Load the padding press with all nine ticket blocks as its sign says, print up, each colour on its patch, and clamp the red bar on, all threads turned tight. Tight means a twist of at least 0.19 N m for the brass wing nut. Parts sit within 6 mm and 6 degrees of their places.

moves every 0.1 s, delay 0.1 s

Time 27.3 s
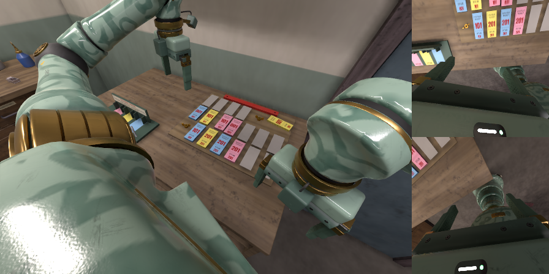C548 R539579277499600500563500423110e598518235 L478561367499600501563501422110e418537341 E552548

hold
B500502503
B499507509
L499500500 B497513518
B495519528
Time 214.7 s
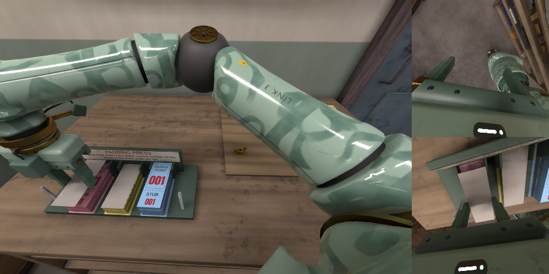C541 R430576297500600500600500497049e500516316 L394582206500600500580500561110e400549136 E463541

hold
R500503504
R501506508500500499500
R501510508
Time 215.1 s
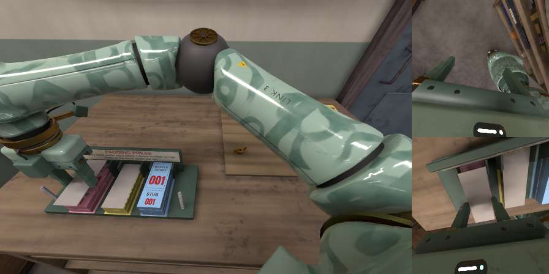C541 R430577299500600500600500497049e500518317 L394582206500600500580500561110e400549136 E463541

R501512505
R500511502
R500507500500500501513
R500503499
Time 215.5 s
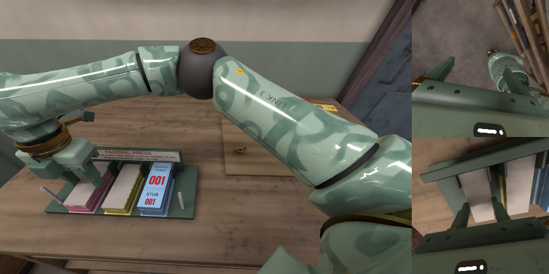C541 R430582300500600500600500497062e500520318 L394582206500600500580500561110e400549136 E463541

hold
hold
R501497500
R502485500
R504471501
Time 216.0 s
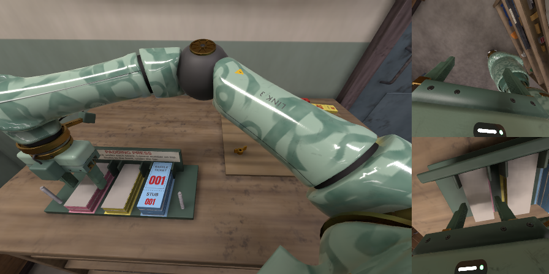C541 R430581300500600500600500497062e501519318 L394582206500600500580500561110e400549136 E463541

R514462505
R526462510
R539473516
R548487520e544491525
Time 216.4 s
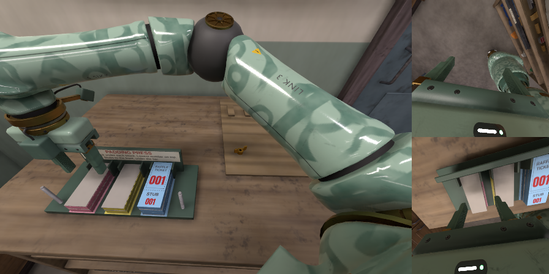C541 R438566304499600500600501497062e512510323 L394582206500600500580500561110e400549136 E463541

R552496521e548498526
R553499521
R553500521
R553500521500499498500
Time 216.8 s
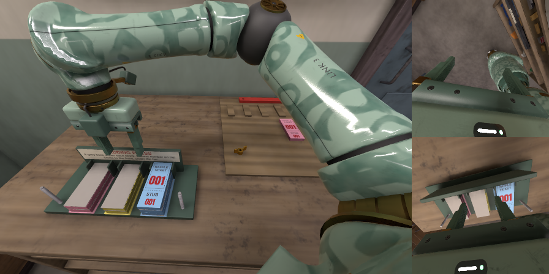C541 R460564313499600500600501497062e534509333 L394582206500600500580500561110e400549136 E463541

R553501522
R553501521
R553500521
R553500521e552514501
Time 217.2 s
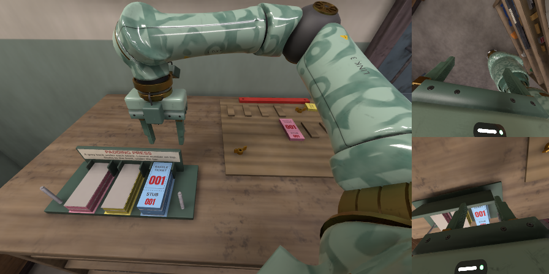C541 R482564323500600500600500498062e557511336 L394582206500600500580500561110e400549136 E463541

R553500521e552515497
R552501521
R552500521
R553500521
